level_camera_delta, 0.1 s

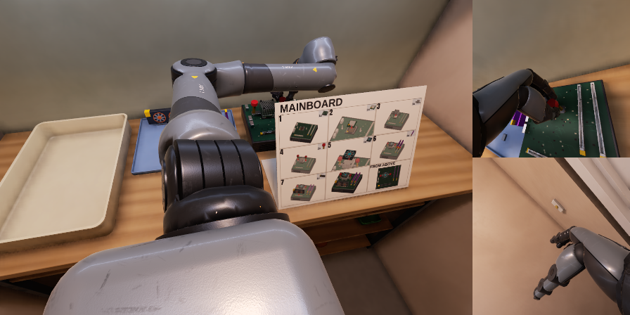R 511 174 -279, 66 4 75, 75 -8 -65, 96, tips 17 -13 122, 29 106 123, 6 107 125, -18 107 121. L 169 457 680, 1 100 -1, 64 -1 -77, 17, tips 17 -30 124, 25 -62 125, 6 -63 124, -13 -41 65. Head 79 49. Camera 579, 0 76 66, 100 0 0

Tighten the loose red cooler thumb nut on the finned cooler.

R499500500500500500500 L500500500500548500484t502480494i499512496m500508497r500500497 E499500
